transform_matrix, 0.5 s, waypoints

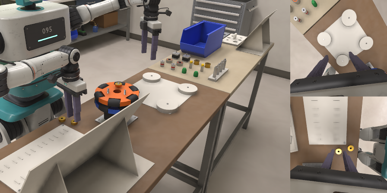R 327 -73 900, 0 0 -100, -98 21 0, 37. L 409 373 1052, 0 0 -100, 83 -56 0, 87. Base. Camera 1008 -764 1520, -41 78 -48, 87 49 6
right matrix: -0.206 -0.979 0.003 0.327 -0.979 0.206 -0.001 -0.073 0.000 -0.003 -1.000 0.900; gripper: 0.037
left matrix: 0.557 0.831 0.000 0.409 0.831 -0.557 -0.001 0.373 -0.001 0.001 -1.000 1.052; gripper: 0.087
base: 0.000 0.000 0.000

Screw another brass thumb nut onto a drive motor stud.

right matrix: -0.198 -0.980 0.001 0.327 -0.980 0.198 -0.001 -0.071 0.001 -0.001 -1.000 0.877
